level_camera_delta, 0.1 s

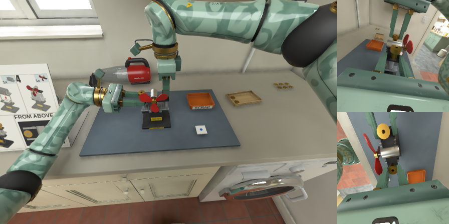R -9 266 365, 0 100 0, -9 0 100, 23. L -99 304 359, 99 14 7, 7 -1 -100, 32. Base. Head -5 46. Camera 1357, 0 72 70, 100 0 0

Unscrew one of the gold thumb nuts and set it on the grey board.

R500501500499439499478 L500499500500500500468
